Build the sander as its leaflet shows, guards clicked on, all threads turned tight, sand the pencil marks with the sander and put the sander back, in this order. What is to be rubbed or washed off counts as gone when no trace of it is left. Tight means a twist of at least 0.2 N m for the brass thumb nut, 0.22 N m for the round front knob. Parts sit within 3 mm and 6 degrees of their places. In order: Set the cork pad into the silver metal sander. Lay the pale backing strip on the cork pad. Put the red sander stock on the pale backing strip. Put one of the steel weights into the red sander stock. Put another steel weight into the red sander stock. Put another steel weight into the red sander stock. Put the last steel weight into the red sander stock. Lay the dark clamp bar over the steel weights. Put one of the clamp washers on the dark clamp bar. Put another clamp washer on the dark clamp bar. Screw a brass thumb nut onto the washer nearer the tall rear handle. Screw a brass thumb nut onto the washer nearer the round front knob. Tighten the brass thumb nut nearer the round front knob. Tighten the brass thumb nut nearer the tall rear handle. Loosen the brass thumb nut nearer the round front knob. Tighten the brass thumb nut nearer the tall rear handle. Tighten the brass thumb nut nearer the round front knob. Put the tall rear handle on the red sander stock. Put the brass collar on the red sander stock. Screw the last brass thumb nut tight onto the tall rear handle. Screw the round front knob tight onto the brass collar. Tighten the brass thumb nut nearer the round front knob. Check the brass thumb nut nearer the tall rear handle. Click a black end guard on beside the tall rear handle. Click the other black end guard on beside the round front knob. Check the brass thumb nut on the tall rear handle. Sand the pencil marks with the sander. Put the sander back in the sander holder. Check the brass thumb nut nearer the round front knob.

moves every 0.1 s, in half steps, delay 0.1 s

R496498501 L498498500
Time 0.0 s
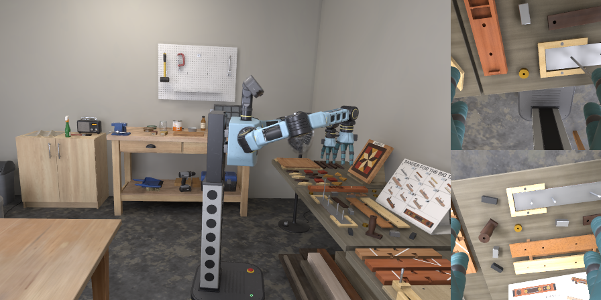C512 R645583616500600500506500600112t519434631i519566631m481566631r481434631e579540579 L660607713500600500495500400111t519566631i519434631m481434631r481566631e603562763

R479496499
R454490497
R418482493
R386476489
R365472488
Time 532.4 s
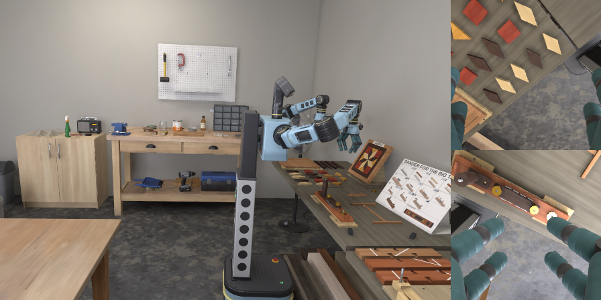C512 R667578656500600500559500419036t518474631i519526631m481526631r481474631e622546599 L658576780500600500440500420111t518566631i519434631m481434631r481566631e608549831

B503502588
B502502587
B502502585
B502502582
B503503580
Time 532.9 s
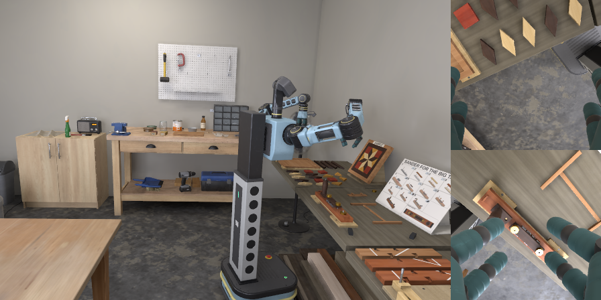C512 R681578691500600500581500441036t518474631i519526631m481526631r481474631e655546623 L633576807500600500468500405111t518566631i519434631m481434631r481566631e570549840

B503502577
B502502573
B502502568
B502502564
B502501559
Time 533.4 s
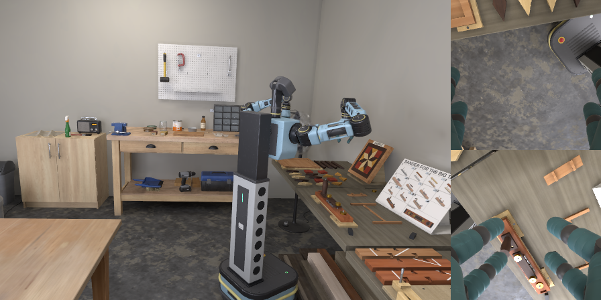C512 R683578723500600500593500464036t518474631i519526631m481526631r481474631e676546650 L607576822500600500494500400111t518566631i519434631m481434631r481566631e538549838

B502501554
B502501548
B501501542
B501501536
B501501530
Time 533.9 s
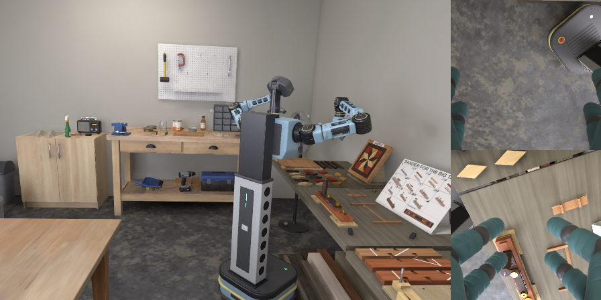C512 R680578744500600500598500481036t518474631i519526631m481526631r481474631e686546671 L589576828500600500511500401111t518566631i519434631m481434631r481566631e517549832

B501501523
B500500516
B500500509
hold
hold
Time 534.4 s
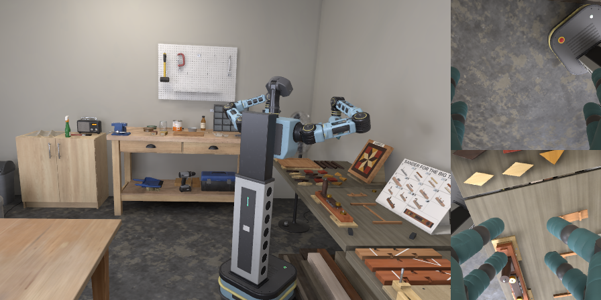C512 R678578750500600500599500486036t518474631i519526631m481526631r481474631e688546677 L583576830500600500516500401111t518566631i519434631m481434631r481566631e511549830

hold
hold
R521520495500512500500t500505500i500495500m500495500r500505500
R548544492500526500500
R581578486500544500500
R607600484500558500500t500503499i500494498m500495499r500505499
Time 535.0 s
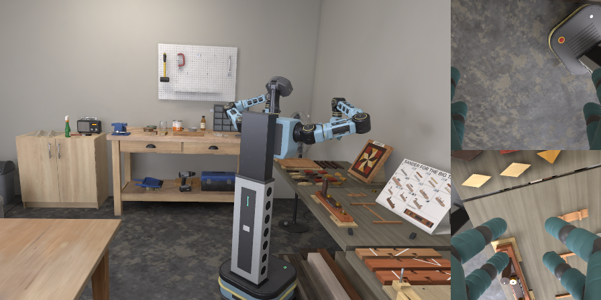C512 R682581749500600500598500478029t518478631i519523631m481522631r481477631e688549675 L582576830500600500516500401111t518566631i519434631m481434631r481566631e511549830

R625616479500568498500t500500501i500499500m500499500r500501500
R633624479500572498500t500505499i500491498m500492498r500508498
R634628477500572498500t500499500i500501500m500501500r500499500
R634628477500572498500t500499500i500502501r500499501
R634628477501574496500t500498501i500504501m500504501e509524518
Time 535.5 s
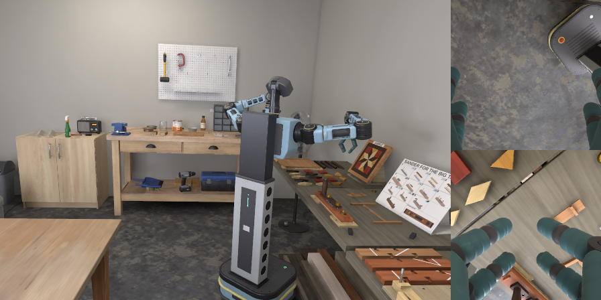C512 R707604746498600500578501437021t518480630i519518630m481518630r481482630e689557672 L583576829500600500516500401111t518566631i519434631m481434631r481566631e511549830

R637628479501574496500r500498501
R637628479501574496500
R636626477501574496500
R631620478499570496500
R621610480499566494500
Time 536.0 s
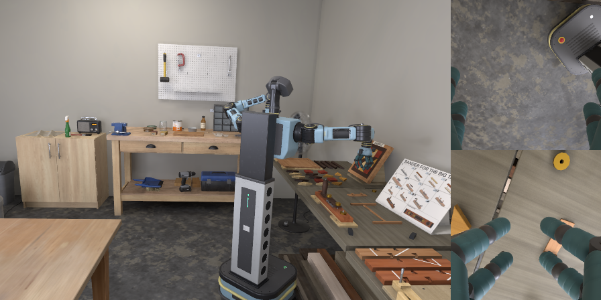C512 R734630742498600500538501408025t518479631i519521631m481521631r481479631e692563682 L583576829500600500516500401111t518566631i519434631m481434631r481566631e511549830

R595590485501552494500
R569566489501538494500
R539538492501524496500
R520516497501512496500
hold
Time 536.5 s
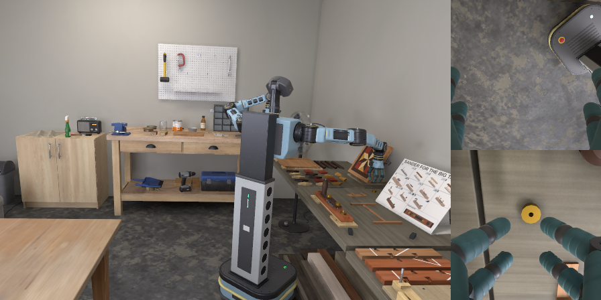C512 R750645739499600500509500400025t518479631i519521631m481521631r481479631e692570694 L583576829500600500516500401111t518566631i519434631m481434631r481566631e511549830

R500500500
hold
hold
R497520495
R496540491
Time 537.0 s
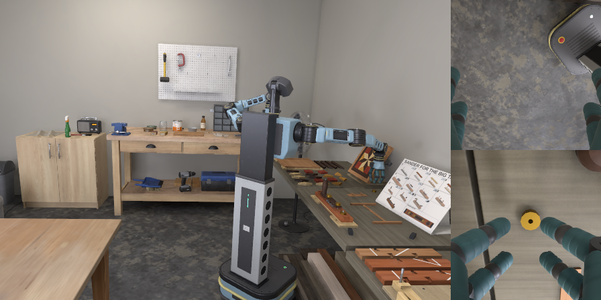C512 R751645740500600500508500400025t518479631i519521631m481521631r481479631e692570694 L583576829500600500516500401111t518566631i519434631m481434631r481566631e511549830

R495558489
R496560491
R496556493
R497546495
R497530497
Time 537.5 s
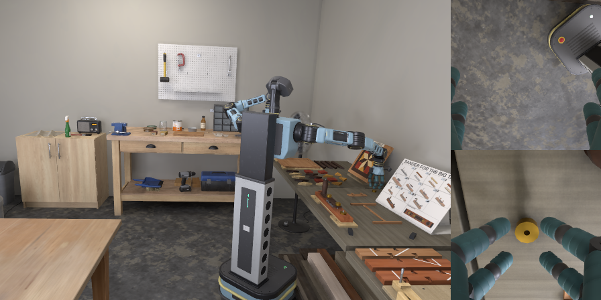C512 R751656738500600500508500400025t518479631i519521631m481521631r481479631e691576697 L583576829500600500516500401111t518566631i519434631m481434631r481566631e511549830

hold
hold
hold
hold
R498500499
R496504499
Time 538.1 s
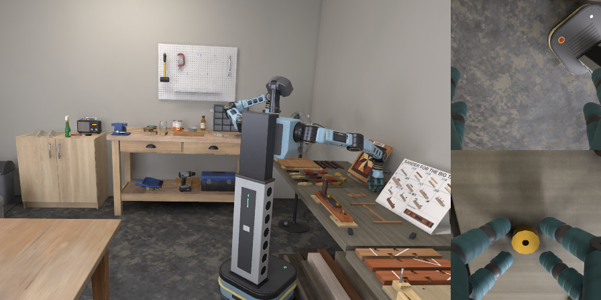C512 R751659738500600500508500400025t518479631i519521631m481521631r481479631e691577697 L583576829500600500516500401111t518566631i519434631m481434631r481566631e511549830

R496506499
R496508499
R498508499
R498508499
R498508499
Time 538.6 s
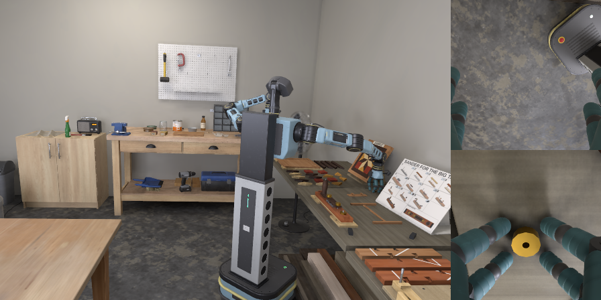C512 R750661738500600500508500400025t518479631i519521631m481521631r481479631e691577698 L583576829500600500516500401111t518566631i519434631m481434631r481566631e511549830

R498498499
hold
Rr500499500
Rt500499500
hold
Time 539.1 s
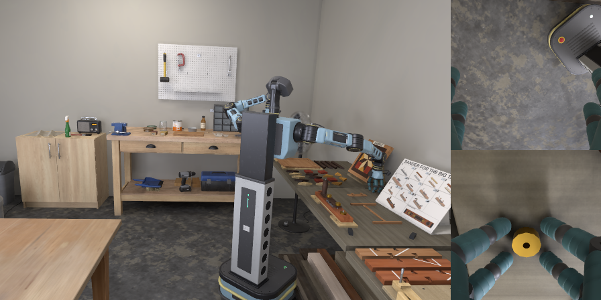C512 R750661738500600500508500400026t518479631i519521631m481521631r481479631e691577698 L583576829500600500516500401111t518566631i519434631m481434631r481566631e511549830

hold
R498500499
R498504499
R497506497
hold
R498498499
hold
Ri500501500r500501500
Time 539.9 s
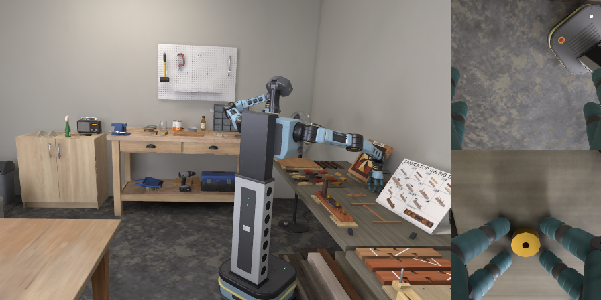C512 R750661738500600500508500400026t518479631i519521631m481521631r481479631e691578698 L583576830500600500516500401111t518566631i519434631m481434631r481566631e511549830

hold
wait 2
Rt500505500i500495500m500496500r500505500
hold
R498496499t500505500m500496500
Rt500505500i500495500m500496500r500505500
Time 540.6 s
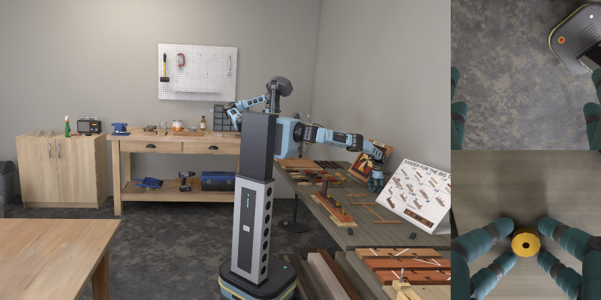C512 R750661738500600500508500400018t518483631i519517631m481518631r481483631e691577698 L583576829500600500516500401111t518566631i519434631m481434631r481566631e511549830

Rt500505500i500495500m500496500r500504500
Rt500505500i500495500m500496500r500504500
Rt500505500i500495500m500496500r500505500
Rt500505500i500495500m500496500
Rt500505500i500495500m500496500r500505500
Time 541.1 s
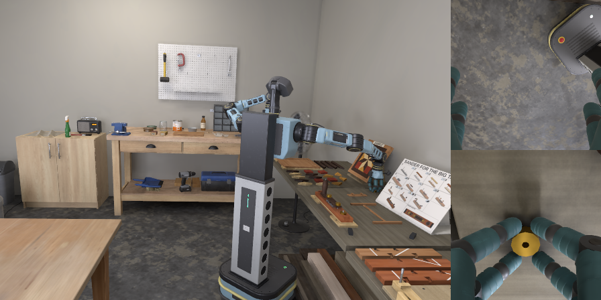C512 R750660738500600500508500400004t518490631i519511631m481513631r481489631e691577698 L583576829500600500516500401111t518566631i519434631m481434631r481566631e511549830

Rt500505500i500495500m500496500r500505500
Rt500504500i500495500m500496500r500502500
Rt500501500i500497500m500499500
Rt500503498i500495497m500495498r500505497
Rt500506496i500490495m500491496r500510495
